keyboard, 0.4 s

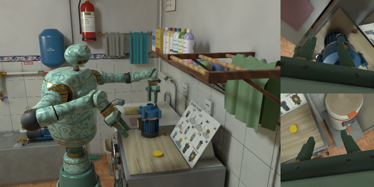R -68 502 1057, 62 78 -2, -4 1 -100, 64. L 89 561 1710, -1 100 -1, 63 0 -78, 52. Base. Camera 797, 0 28 96, 100 0 0

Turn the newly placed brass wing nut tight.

L> d17 f1 s23
